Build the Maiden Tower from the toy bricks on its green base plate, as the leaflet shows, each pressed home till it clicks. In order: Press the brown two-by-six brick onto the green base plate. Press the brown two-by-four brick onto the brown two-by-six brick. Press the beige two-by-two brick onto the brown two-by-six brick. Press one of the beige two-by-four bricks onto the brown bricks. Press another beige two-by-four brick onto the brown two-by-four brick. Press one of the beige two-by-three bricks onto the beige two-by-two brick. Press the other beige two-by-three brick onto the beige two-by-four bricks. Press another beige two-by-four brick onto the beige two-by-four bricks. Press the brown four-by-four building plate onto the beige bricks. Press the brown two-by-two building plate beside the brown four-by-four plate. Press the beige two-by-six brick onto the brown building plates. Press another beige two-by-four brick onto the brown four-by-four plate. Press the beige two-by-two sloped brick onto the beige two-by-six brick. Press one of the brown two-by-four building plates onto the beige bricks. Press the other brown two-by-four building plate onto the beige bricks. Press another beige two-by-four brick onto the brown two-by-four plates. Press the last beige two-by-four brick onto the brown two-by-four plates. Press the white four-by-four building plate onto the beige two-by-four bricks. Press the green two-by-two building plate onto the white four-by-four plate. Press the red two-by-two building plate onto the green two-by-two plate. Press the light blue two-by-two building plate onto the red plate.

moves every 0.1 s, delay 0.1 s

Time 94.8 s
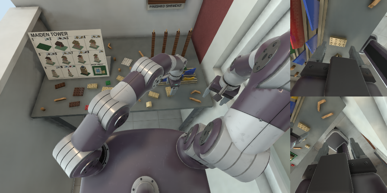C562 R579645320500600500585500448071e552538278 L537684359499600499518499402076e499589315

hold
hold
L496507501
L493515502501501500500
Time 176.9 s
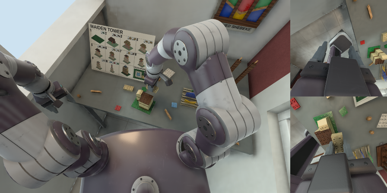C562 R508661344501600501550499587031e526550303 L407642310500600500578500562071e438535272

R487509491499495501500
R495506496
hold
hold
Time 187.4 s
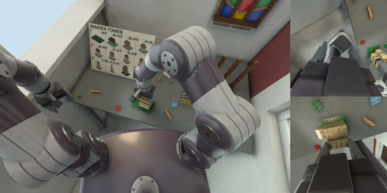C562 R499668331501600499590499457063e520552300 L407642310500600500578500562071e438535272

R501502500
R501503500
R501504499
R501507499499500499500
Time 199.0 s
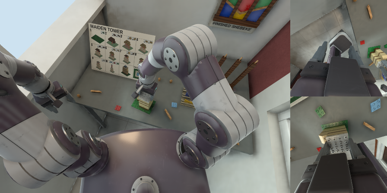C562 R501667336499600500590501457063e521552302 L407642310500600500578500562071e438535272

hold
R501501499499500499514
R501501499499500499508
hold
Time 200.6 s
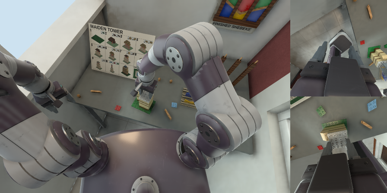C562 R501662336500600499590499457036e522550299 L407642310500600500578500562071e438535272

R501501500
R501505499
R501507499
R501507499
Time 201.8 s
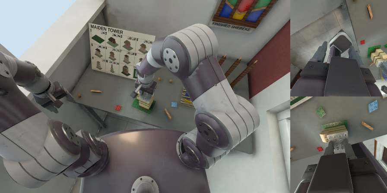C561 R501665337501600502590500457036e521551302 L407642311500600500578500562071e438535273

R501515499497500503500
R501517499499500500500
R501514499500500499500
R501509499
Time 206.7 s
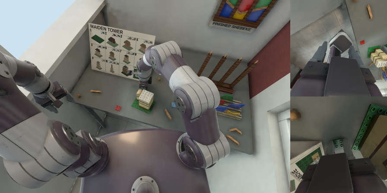C562 R498695365500600500491500400031e515582326 L407642310500600500578500562071e438535272

R501470498500498500500
R501453494500486500500
R502445488500472499500
R502444480500461499500
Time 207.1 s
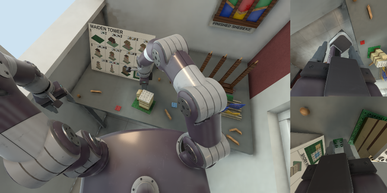C562 R498682363500600501504501400031e517573322 L407642310500600500578500562071e438535272

R503448472499454499500
R505455464499451499500
R506463458499452500500
R506478456499459500500
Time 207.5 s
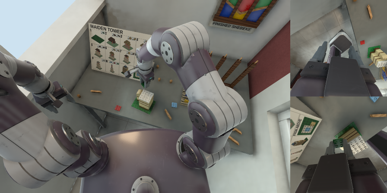C562 R499661351500600502565501424031e521555309 L407642310500600500578500562071e438535272

R506491458499468499500
R504503471499480499500
R502511484499489500500
R501509494
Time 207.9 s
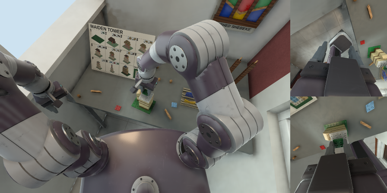C561 R501659337500600501589500455031e523548298 L407642310500600500578500562071e438535273

hold
hold
hold
hold
R501503500
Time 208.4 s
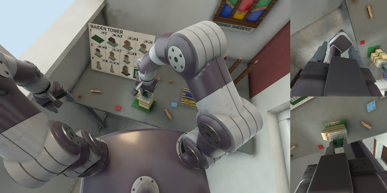C562 R501661336500600500590500457031e523549299 L407642310500600500578500562071e438535272

R501507500
R501507500
R501505500
R501504499
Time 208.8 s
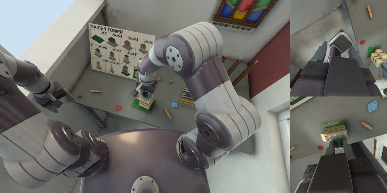C562 R501663336500600500590500457031e522550300 L407642310500600500578500562071e438535272

R500504499
R500505499
R501507499
R501509499
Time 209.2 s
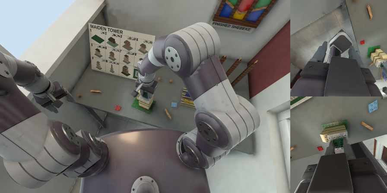C561 R501664337500600500590500457031e522551301 L407642310500600500578500562071e438535273

R501508499
hold
hold
R501503499
R501499499
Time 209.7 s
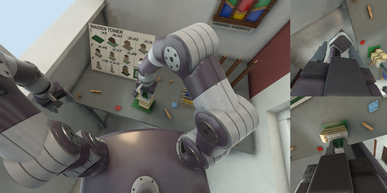C561 R501665337500600500590500457031e522551302 L407642311500600500578500562071e438535273

hold
R500498499
hold
hold
R501499499500500500515
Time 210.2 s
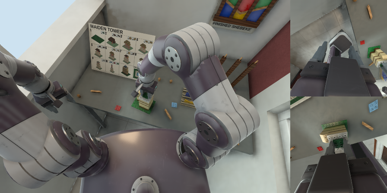C562 R501665336500600500590500457031e522551301 L407642310500600500578500562071e438535272

R501499499500500500509
hold
hold
hold
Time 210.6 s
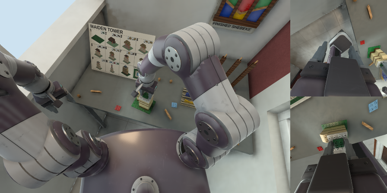C562 R501665336500600500590500457040e522551301 L407642310500600500578500562071e438535272

hold
R499491499
R496483497
R486486489
R475495482500500500503
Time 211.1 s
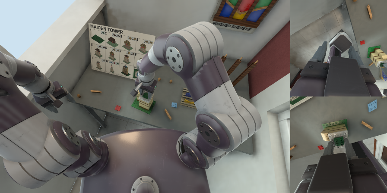C562 R500661336500600500590500457040e522549299 L407642310500600500578500562071e438535272

R463507478
R456517478
R451524483
R450528491
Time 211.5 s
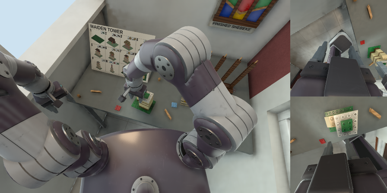C562 R486663328501600501590499457043e514551296 L407642310500600500578500562071e438535272

R452530500500499501500
R455531506
R461528509
R470524509
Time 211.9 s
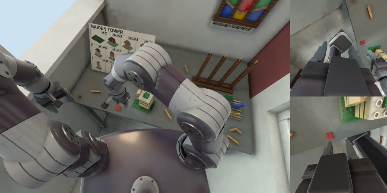C562 R466676328502600500590499457043e499564300 L407642310500600500578500562071e438535272

R481520506500500502500
R490516503
R496508501
hold
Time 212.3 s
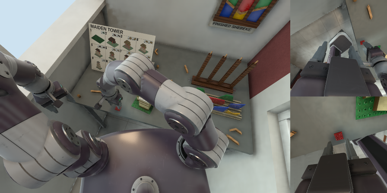C562 R457684330501600500591499457043e492574303 L407642310500600500578500562071e439535272

hold
hold
R503504500500497500500
R504509500500494500500
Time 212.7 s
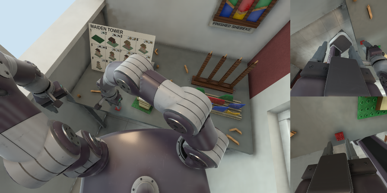C562 R456685330500600500591500458043e492574303 L407642310500600500578500562071e438535272

R505512500500493500500
R505512500501493500500
R504514500
R502516500500498501500
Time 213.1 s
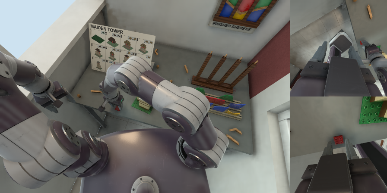C562 R458691331501600500594500467043e491577304 L407642310500600500578500562071e438535272

R501514499
R500508499
R501503499
hold
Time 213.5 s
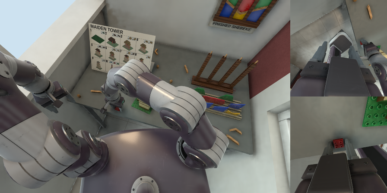C562 R458696331500600500595500468043e490581305 L407642310500600500578500562071e438535272

hold
hold
R500499500500500500460
R500499500500500500460
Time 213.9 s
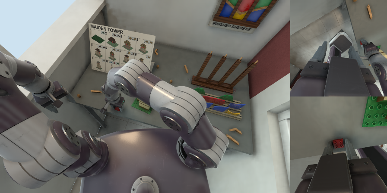C562 R458696331500600500595500468038e490582305 L407642310500600500578500562071e438535272

R501499499500500500490
R501499499500500500490
R501499499500500500490
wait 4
R501488499
R502477499
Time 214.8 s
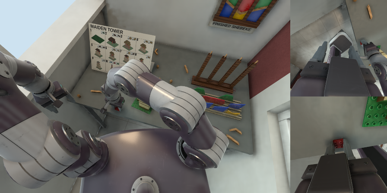C562 R458696331500600500595500468031e490582305 L407642310500600500578500562071e438535272

R506471500
R512470501500501500500
R522465502500502500500
R532459503500503499500
